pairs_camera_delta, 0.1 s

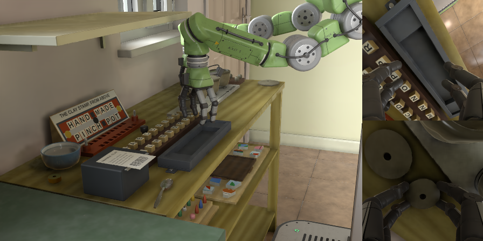R 41 -144 1835, 3 95 31, 45 26 -85, 46, tips 19 -30 147, 18 32 147, -18 31 146, -18 -30 146. L 51 -14 1246, 3 95 31, 52 25 -82, 73, tips 19 45 146, 18 -44 146, -18 -44 146, -18 45 146. Base. Camera 453, -3 -95 -31

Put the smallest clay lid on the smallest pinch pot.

R: position x=-1 y=-23 z=-11 grip=-14 thumb thumb_x=+0 thumb_y=+9 thumb_z=-2 index index_x=+0 index_y=-15 index_z=-3 middle middle_x=+0 middle_y=-14 middle_z=-3 ring ring_x=+0 ring_y=+14 ring_z=-3 | L: position x=+0 y=+0 z=+0 rotation rx=+0.1 ry=+0.0 rz=+0.0 grip=+1 thumb thumb_x=+0 thumb_y=+0 thumb_z=+0 index index_x=+0 index_y=+0 index_z=+0 ring ring_x=+0 ring_y=+0 ring_z=+0 | base forward=+0 left=+0 turn_left=+0.0
